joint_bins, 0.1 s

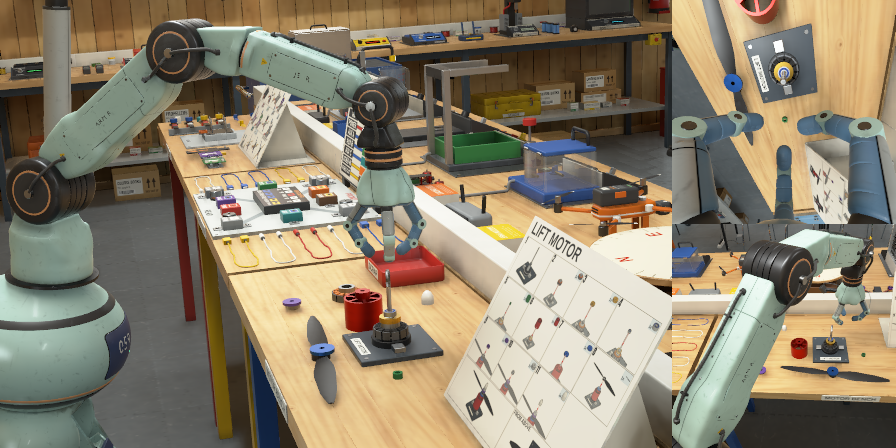R joints 18 39 65 2 69 8, 579 -193 174, 0 0 -100, 89 -46 0, 39, tips 0 -33 135, 21 12 133, -21 12 133. Torso joints 292. Base. Camera 602 -1868 662, -6 97 -25, 100 5 -6

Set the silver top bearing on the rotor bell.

123 125 135 127 124 136 53 128 129 128 128 128 128 128 128 128 128 128 128 128
